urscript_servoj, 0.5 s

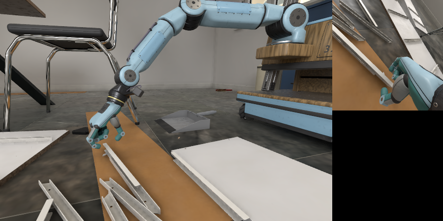R joints 14 82 26 63 -27 13 -17, 1093 -17 34, -10 -6 -99, 89 45 -11, 33, tips 15 13 110, 15 80 111, 6 43 74, -10 40 66, -22 39 60. Torso joints 27. Camera 1074 550 262, -30 -93 -21, -95 31 0
servoj([0.2398, 1.4348, 0.4490, 1.0952, -0.4694, 0.2223, -0.3012])
rq_move(167)
set_thumb([0.015, 0.013, 0.110])
set_index([0.015, 0.080, 0.111])
set_middle([0.006, 0.043, 0.074])
set_ring([-0.010, 0.040, 0.066])
set_little([-0.022, 0.039, 0.060])
set_torso([0.027])

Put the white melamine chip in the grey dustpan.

servoj([0.2963, 1.4975, 0.5373, 1.0949, -0.5200, 0.2302, -0.4319])
rq_move(166)
set_index([0.015, 0.080, 0.110])
set_ring([-0.010, 0.041, 0.065])
set_little([-0.021, 0.039, 0.059])
